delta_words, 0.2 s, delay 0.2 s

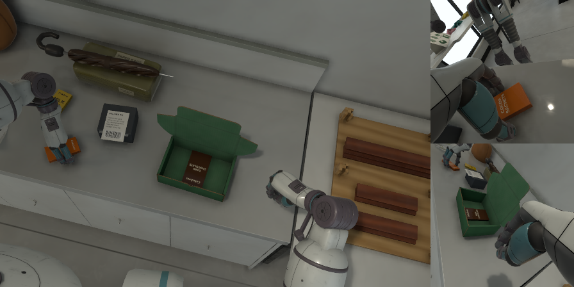R 289 1141 372, -7 99 11, -55 -13 82, 0, tips 20 50 153, 30 65 155, 6 64 154. L -414 1322 581, 3 100 0, -43 1 90, 76, tips 21 -8 153, 30 -106 155, 6 -104 154. Base. Camera 1342, 8 90 42, 100 -9 0

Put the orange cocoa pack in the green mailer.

R right 0t501502500i500497500m500500500 L down 2 near 1 tipnear 1 close 21t500494500i500506500m500508500 B500500500
